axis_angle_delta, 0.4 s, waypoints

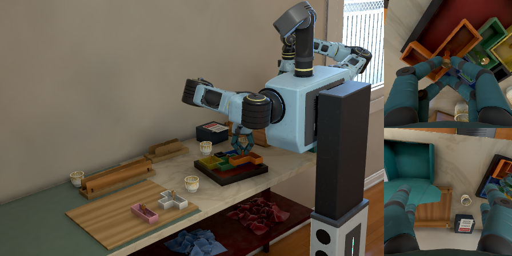R 337 -320 299, 0 0 -100, 0 100 0, 112, tips 19 -66 131, 19 66 131, -19 66 131, -19 -66 131. L 380 -61 84, -3 -1 -100, 89 45 -3, 8, tips 19 10 130, 19 -15 130, -19 -4 130, -19 6 130. Base. Camera -835 1349 872, 69 -64 -34, -69 -72 -6

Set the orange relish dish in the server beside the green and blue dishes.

right position: 0.0 0.0 0.0; rotation: -0.92 -0.39 -0.04 0.1
left position: 0.0 0.0 -1.1; gripper: 0.0; thumb: 0.0 -1.8 -0.9; index: 0.0 3.0 -1.7; middle: 0.0 2.8 -1.9; ring: 0.0 -2.8 -1.8
base: 0.0 0.0 0.0
